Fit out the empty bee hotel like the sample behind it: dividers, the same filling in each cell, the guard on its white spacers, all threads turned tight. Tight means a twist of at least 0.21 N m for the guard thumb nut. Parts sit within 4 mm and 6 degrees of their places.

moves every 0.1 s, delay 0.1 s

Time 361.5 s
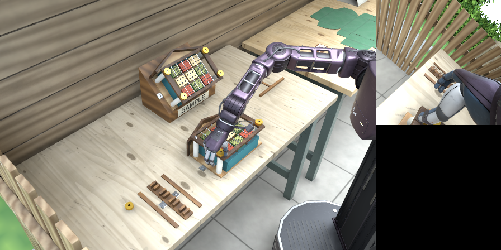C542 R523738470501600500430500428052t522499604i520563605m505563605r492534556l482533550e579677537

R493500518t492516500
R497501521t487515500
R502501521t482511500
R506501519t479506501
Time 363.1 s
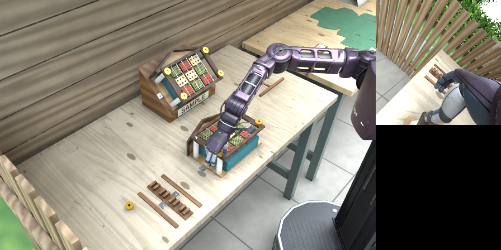C542 R524737467501600500430501429049t513502604i520563605m505563605r492534556l482533550e578677536

R489502528t480517498
R494502532t476516497
R501503533t470513497e505495527
R507503531t466507496e506490527
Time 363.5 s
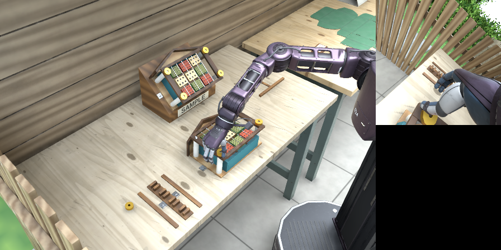C542 R523737471501600499429500429038t527513604i520563605m505563605r492534556l482533550e579678541

R510502521t465499498e504491518
R510500510t464489499
R505500506t467482500
Rt474490496
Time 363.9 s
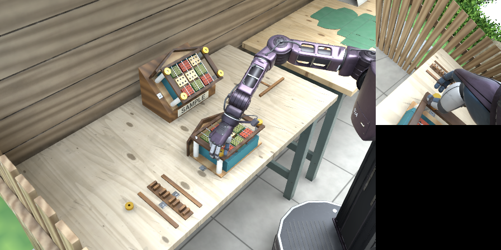C542 R529737477500600500430500429028t517522604i520563605m505563605r492534556l482533550e580674547

Rt502495501
Rt516498503
Rt518501503
Rt513501502
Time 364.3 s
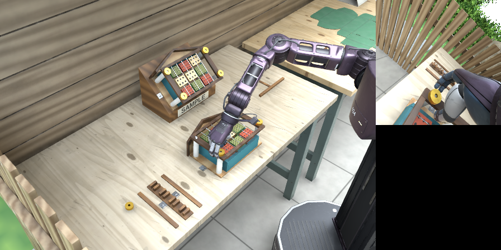C542 R528737478500600500430500428037t500514603i520563605m505563605r492534556l482533550e581674547

Rt506499501i500502500m500502500
R501499500
R501498499
hold
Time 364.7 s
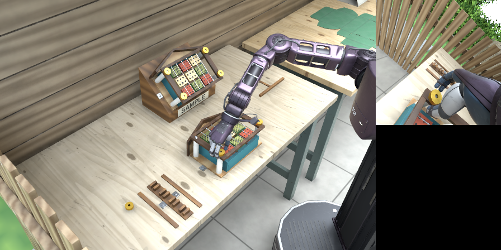C542 R528737478500600500430500428039t513513605i520565605m505565605r492534556l482533550e581674547

R501500499
R501500499
R501499499
hold
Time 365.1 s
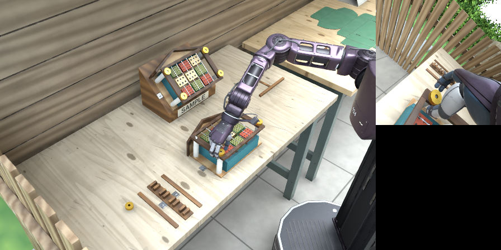C542 R528737478500600500430500428040t513513605i520565605m505565605r492534556l482533550e581674547

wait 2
Rt500504499i500499500m500499500
R501500500t501511498i499496499m500496499r500500498l500500499
Rt500505499i500498500m500498500r500500499
Rt500510499i499495500m500495499r500500498l500500498
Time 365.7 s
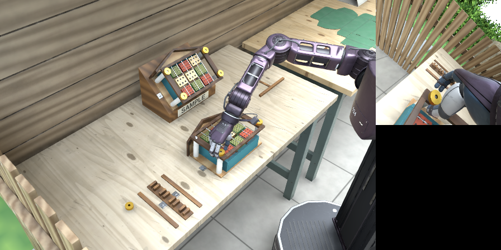C542 R528737478500600500430500428038t513515604i520565605m505565605r492534556l482533550e581674547

Rt499495501i500501501m500501501r500500501l500500501
hold
Rt499493501
Rt504511501i499494501m498494502
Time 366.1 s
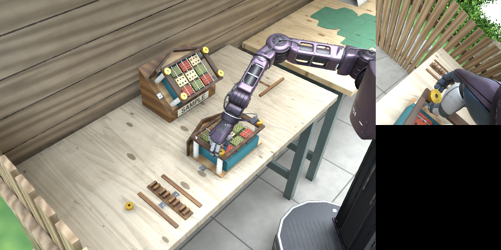C542 R528737478500600500430500428030t513519604i519562605m505562605r492534555l482533549e581674548

Rt504518499i499489498m498489497
Rt504519498i499488498m498488496
Rt504523494i499487496m500488495
Rt504526492i499487496m500488495
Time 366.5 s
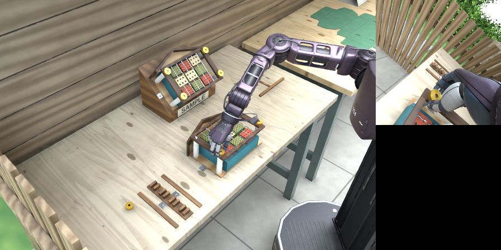C542 R528737478500600500430500428022t515523606i519558605m503557605r492534556l482533550e581674548

Rm501488494
hold
Rt502524492
Rm501489495
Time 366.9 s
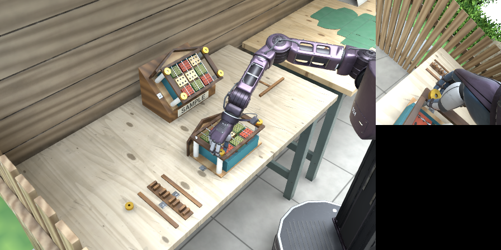C542 R528737478500600500430500428020t517524606i519557605m503556604r492534556l482533550e581674548

Rt501524492
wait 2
R502499498500512501500
R502500498501523501500
R502499498500530500500
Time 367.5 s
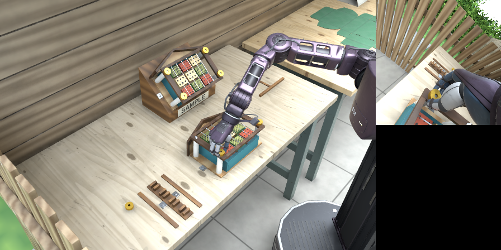C542 R528737478500600500424500435020t517524606i519557605m503556604r492534556l482533550e581673547

R501499498500531500500
R501499498500531501500
R501499499500530501500
R501499498500529501500e497498482
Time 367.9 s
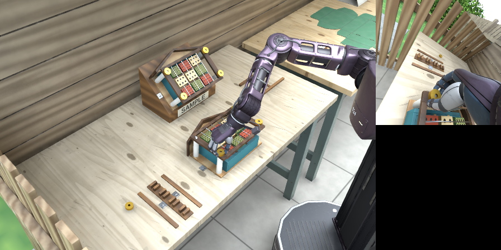C542 R528737478500600500404501471020t517524606i519557605m503556604r492534556l482533550e580671543

R501499499500526501500
R501499499500524501500
R501499499500523501500
R501499499501523500500
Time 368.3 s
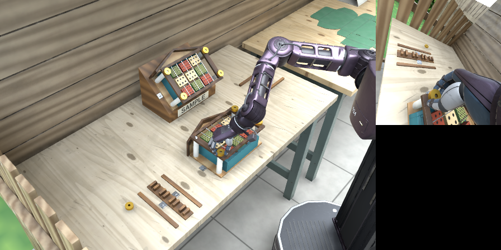C542 R528737478500600500400500505020t517524606i519557605m503556604r492534556l482533550e579671537

R500499499501524500500e499499478
R501499498500524501500e500493475
R501499499500523501500e501488472
R501499499501523501500e503487471
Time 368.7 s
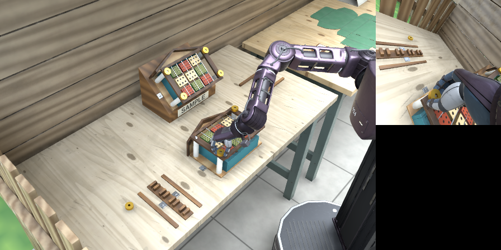C542 R528737478500600500407500536020t517524606i519557605m503556604r492534556l482533550e578670529

R500499499501524500500e503493471
R500499499501523501500
R500499499500523501500e502504477
R501499500500523500500e504499474
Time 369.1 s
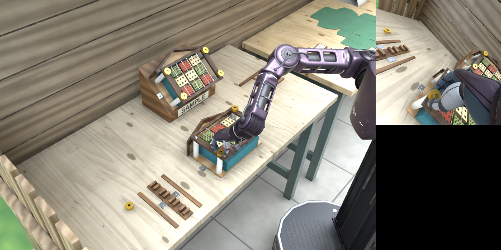C542 R528737478500600500422500563020t516523606i519557605m503556604r492534556l482533550e579668518

R501499500501522500500e506496470
R501499499501514501500
R501499499501506501500
R501499500
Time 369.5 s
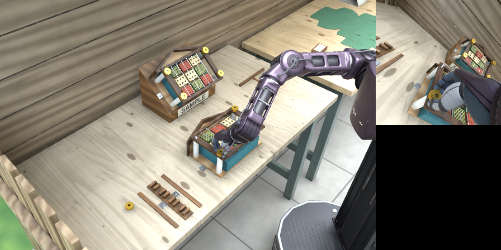C542 R528737478500600500439500579020t516524606i519557605m503556604r492534556l482533550e581667509

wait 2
R501498500t502512497i499494499m500494498
R501497500t500499500i500499500m500499500
R501498500t500498500i500502500m500502500
R501499500t500496500i500504500m500504500
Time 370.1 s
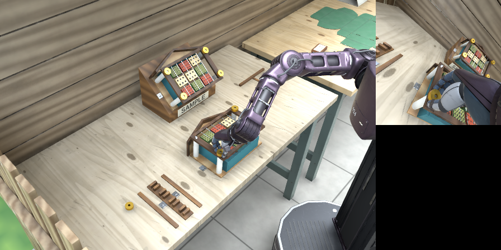C542 R528737478500600500440500580023t516522606i520558606m503557605r492534556l482533550e581667509

Rt500488499i500511500m500511500
R501499500t498488498i500511500m501511500
Rt498493498i500505499m501505500
Rt498499499i500499500m502500500
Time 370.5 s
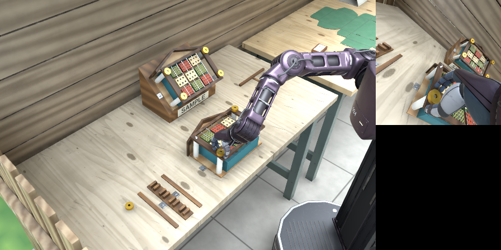C542 R528737478500600501440499580044t515511605i520568606m504567605r492534556l482533550e581667509

R501499499t498502500
Rt499502500
hold
R501499500500499500500t500504500i500498500m500499500
R501499500500497500500t501514498i500493499m500494499r500500498l500500498
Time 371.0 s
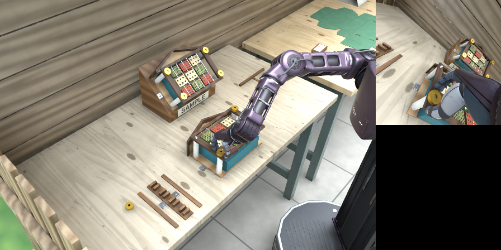C542 R528737478500600501440499580041t513512605i520566606m505566605r492534556l482533550e581667509

R501499500500493500500t500505500i500497500m500498500r499500500l500500499
R502500499500487500500t501515497i499492499m500492499r500500498l500500498e497499515
R502500500500483500500t499494501i500502500m500501501r500500501l500500501
R501500500499481500500t499493501e496500522
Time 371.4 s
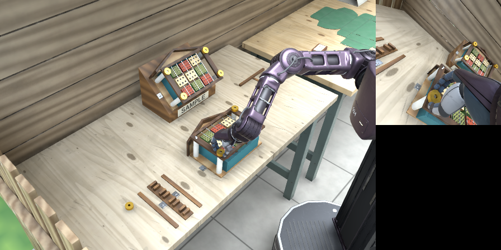C542 R528737478500600501433499574028t514521604i520561605m505562605r491534555l482533549e581666511

R500499501500480500500t498490501i501505500
R501500500500480500500t499495500i501502500
R501499499500480500500t500500499i500501500
R501499499499480500500t500502500
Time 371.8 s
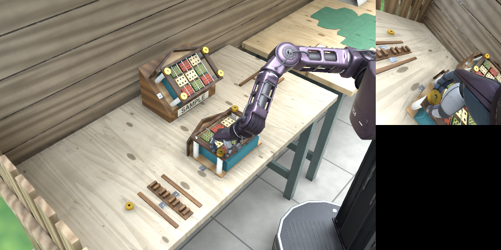C542 R528737478500600501415500553037t513513605i520564605m505563605r492534555l482533550e580665519

R501499499499480500500
R502500500500480500500e499502521
R501500500500480500500e498509523
R501500500500480500500e499511525
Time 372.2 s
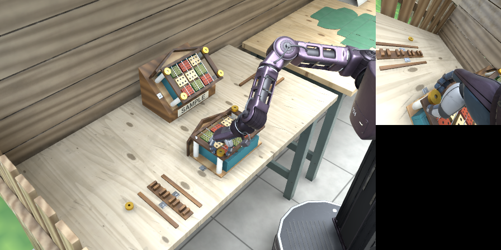C542 R528737478500600500405500531036t513515605i520564605m505563605r492534555l482533550e579664527

R501500500500480500500
R501500500500480501500
R501499499499480501500
R501499499499480500500
